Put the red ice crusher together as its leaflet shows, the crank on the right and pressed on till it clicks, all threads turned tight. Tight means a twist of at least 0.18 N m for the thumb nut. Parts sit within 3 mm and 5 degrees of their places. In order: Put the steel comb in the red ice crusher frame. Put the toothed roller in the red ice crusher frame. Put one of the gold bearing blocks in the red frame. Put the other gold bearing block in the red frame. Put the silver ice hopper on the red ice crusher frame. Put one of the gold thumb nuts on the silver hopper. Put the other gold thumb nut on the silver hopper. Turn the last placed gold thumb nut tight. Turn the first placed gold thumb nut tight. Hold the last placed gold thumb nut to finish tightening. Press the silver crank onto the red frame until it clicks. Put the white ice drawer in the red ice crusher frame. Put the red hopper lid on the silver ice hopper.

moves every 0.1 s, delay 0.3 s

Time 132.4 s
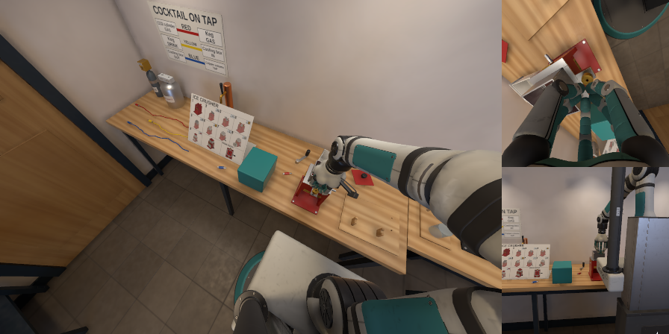C556 R571649328506599509404503528013t500486647i514495647m508512647r492512647l486495647e558528240

R500499499499467496500
R501500499499467496500
R501500499499467496500
R501500499498467496500
R500500498498467495500
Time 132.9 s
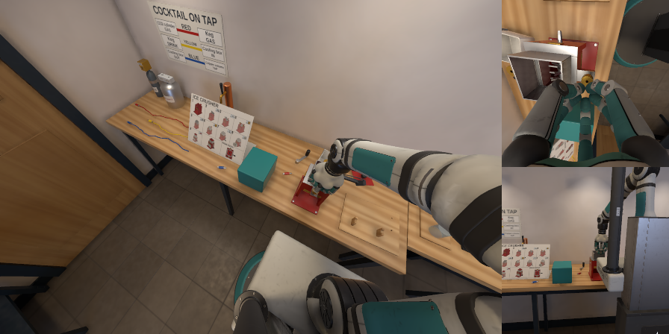C556 R571649327507599512408511462013t500486647i514495647m508512647r492512647l486495647e558527238

R500502498499469495500
R500504499499472496500
R501510499499480498500
R501516499500488499500
R501516499500494499500
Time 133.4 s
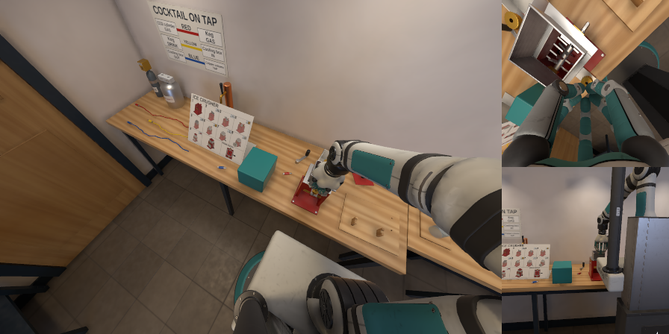C556 R571651327508599513445515418013t500486647i514495647m508512647r492512647l486495647e558527238

R501511499
R501505499
hold
hold
R500499499
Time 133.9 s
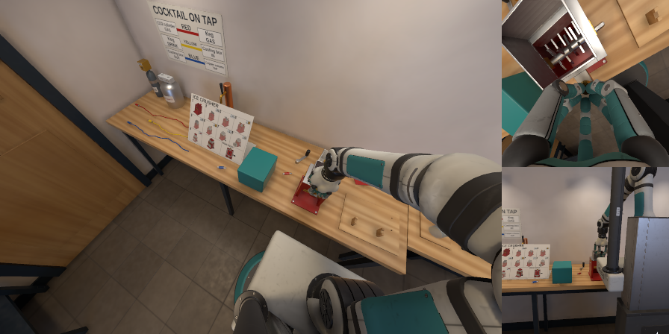C556 R571657327508599513456515412013t500486647i514495647m508512647r492512647l486495647e558528243

R500500499
R500505499500497500500
R500510498500498501500
R501508499502517503500
R501503499504539506500r500499500
R501502500504551507500m500502501l502500500
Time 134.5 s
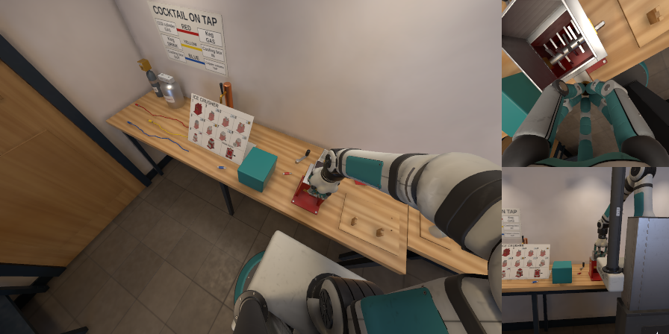C556 R571659327508599513458515411013t500486647i514495647m508512647r492512647l486495647e559528245

R501502500504554507500i499501500m500503502l504500499
R501502500504554508500i499502501m501505503r500498499l506499499
R501503500504555508500i500503501m502505504l508498497
R501503500504555508500i501503502m503505503r501498498l510498496
R501503500504554508500
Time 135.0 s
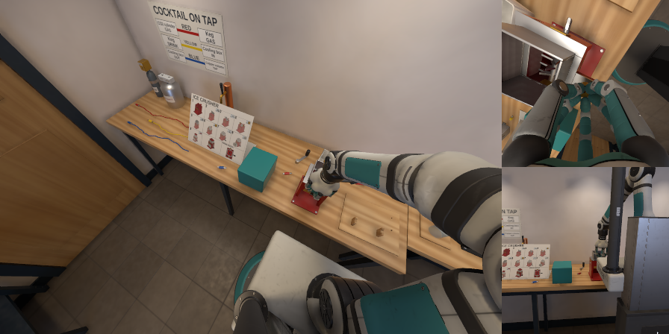C556 R571660327508599514407512466012t500486646i513495646m508511646r491512647l484496648e559528245

R501503500504554507500
R501503500504553507500i503498501m498496497r501501501l498501500
R500503501504553507500i506496501r500501501
R501503501505554508500i509495502
R501503500505554508500i511497503l496501501
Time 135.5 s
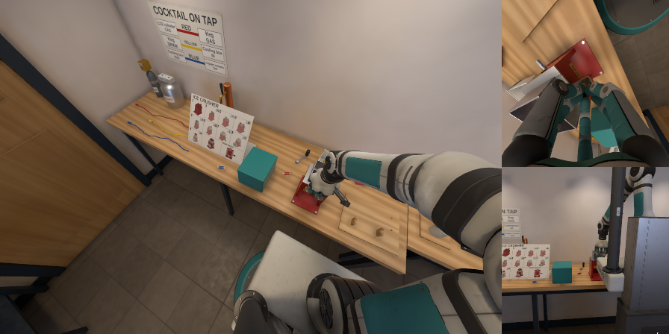C556 R571660327507599513426497567015t500486646i510497646m510515649r492510646l490495646e559528245

R501503499504553508500t500501500i507499502m500499500l495500502
R500503499503553508500i498502500m500499500l493498504
R500503499504554508500t500501500i494503499l493495505
R500503499504554508500l494493505
R500503499504554508500l494491505
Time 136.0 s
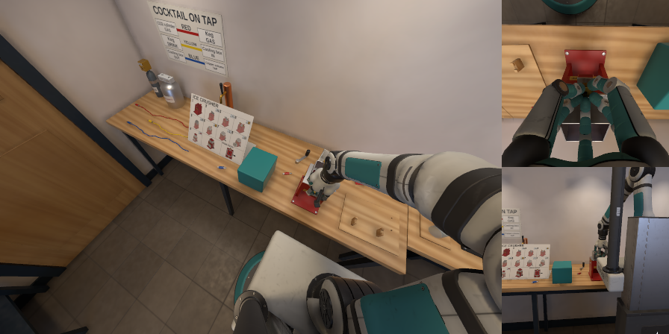C556 R571660327507599514505486599013t500486647i520493648m509512647r492512647l487498645e558528245

R500504499504555508500i498501499l499497502
R500504498504555508500t500499500l497495503
R500504499504554508500l495493504
R500504499504553508500l492490505
R500504499504552507500i498500500l489487506
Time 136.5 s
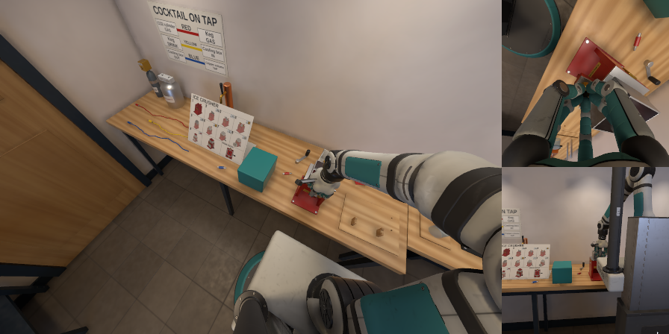C556 R571659327508599514587487548012t500486647i514496647m508511647r492512647l489498645e558528245

R500504499504552507500i499500500l486486507
R500503500504553507500t500501500l483486508
R500503500504554508500l481487508
R500504500504554508500l480489508
R500504499504553507500l479491508
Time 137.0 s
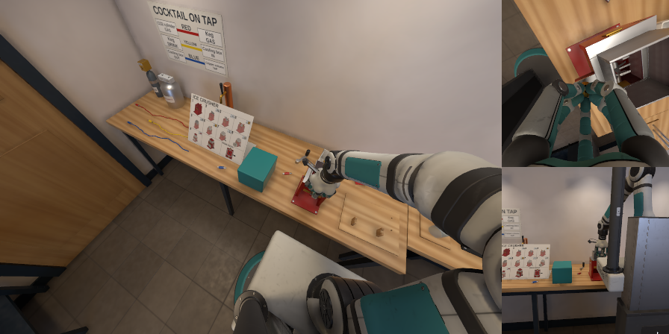C556 R571659327507599514585501447013t500485647i513496647m508511647r492512647l490495645e558528245

R500502499503543506500l479494508
R500496499502523503500l479497508
R499493499l479499507
R500494499l503504498
Rl514504495
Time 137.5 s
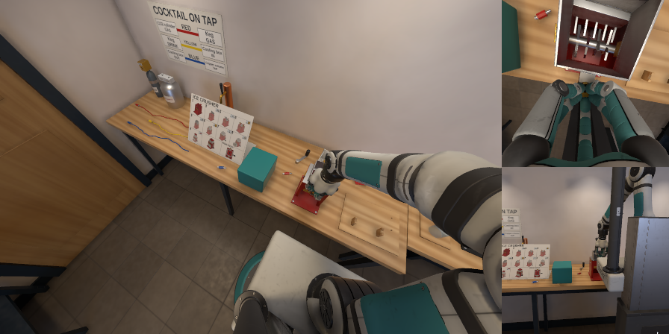C556 R571659327507599514524512404012t500485647i513496647m508511647r492511647l481492649e558528244

Rl515503495
Rl510502497
R500499499499490499500l505501498
R501499499498469496500
R501499500497454493500
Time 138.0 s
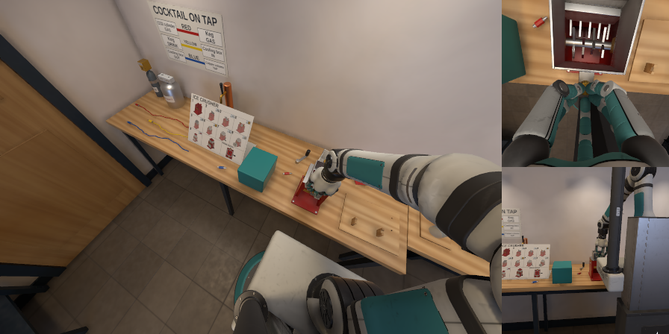C556 R571658327507599514522512403012t500486647i513496647m508511647r492511647l483495648e558528243

R501499499496448493500
R501499499496447493500
R501500499496447493500
R500500499496447493500
R500500499496447493500
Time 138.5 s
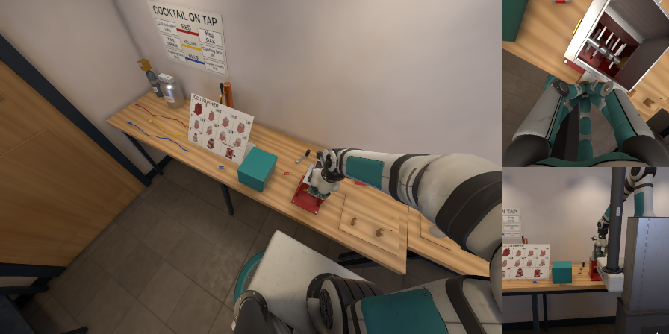C556 R571657327507599513579503439012t500486647i513496647m508511647r492511647l486495647e558528243

R501499499496448493500
R501499499496448493500
R501499499496447493500
R501500499496447493500
R501500499496447493500
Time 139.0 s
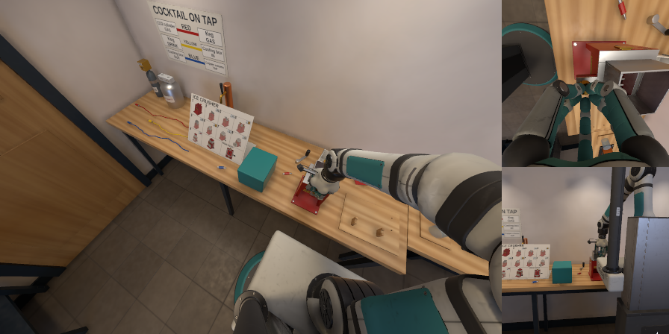C556 R571657327507599513591488540012t500486647i513496647m508511647r492511647l486495647e558528243

R500499499496447493500
R500499499497448493500
R500499499497448493500
R501500499496447493500
R501500499496447493500
